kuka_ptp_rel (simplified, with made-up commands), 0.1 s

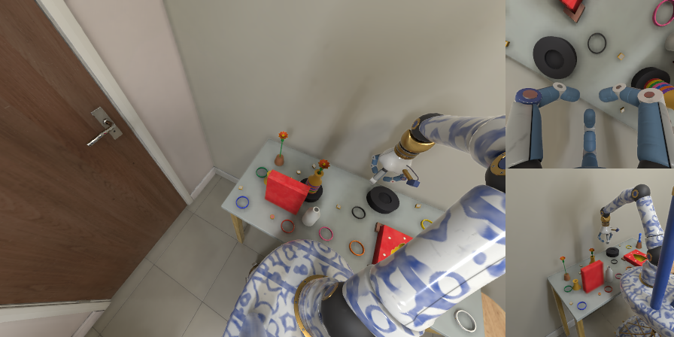R joints 21 31 20 97 -13 54 -91, 535 -50 172, 0 -1 -100, -9 100 -1, 31, tips 0 -24 132, 20 12 132, -20 12 132. Torso joints 535. Base. Camera 2 185 767, 49 27 -83, 48 -88 0

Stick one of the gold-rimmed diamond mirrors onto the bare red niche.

PTP_REL {A1 -1.48, A2 0.47, A3 0.81, A4 -0.48, A5 -0.72, A6 0.28, A7 -0.60}
GRIP(31.0)
